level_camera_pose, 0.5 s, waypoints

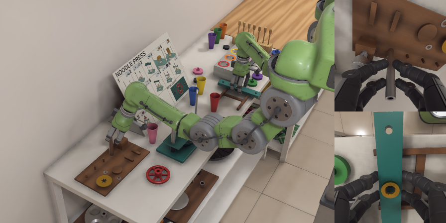R 356 1191 1703, 0 100 0, -53 0 -85, 30, tips 18 -23 146, 18 23 146, -18 23 146, -18 -23 146. L -190 1114 1253, -37 92 12, -29 0 -96, 5, tips 18 10 146, 18 -10 146, -18 -13 147, -18 16 147. Base. Camera 1216, 1 62 79, 100 -1 0
R589798676500600500447500415030t500500500i500500500m500500500r500500500 L453779563463592512471500404005t500500500i500500500m500500500r500500500 B500500500

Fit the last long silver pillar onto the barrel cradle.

R589796676499600500447500415016t500521492i500471487m500471487r500529487 L453777563462592512470500405000t500497498i500506497m500508496r500492497
